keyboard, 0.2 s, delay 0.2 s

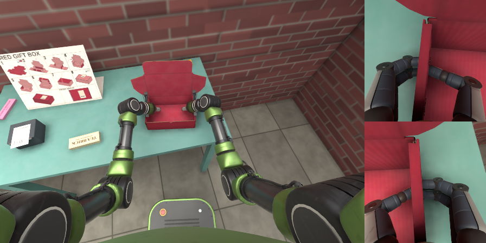R 72 805 561, 9 85 51, 99 -13 5, 4, tips 0 -21 126, 12 0 129, -12 -1 128. L -192 802 549, -14 84 53, 99 12 7, 2, tips 0 11 122, 12 -8 132, -12 -7 132. Base. Camera 817, 0 86 51, 100 0 0

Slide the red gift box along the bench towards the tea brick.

R> r11 w2 k1 j1 x4 L> a2 r2 w1 x2
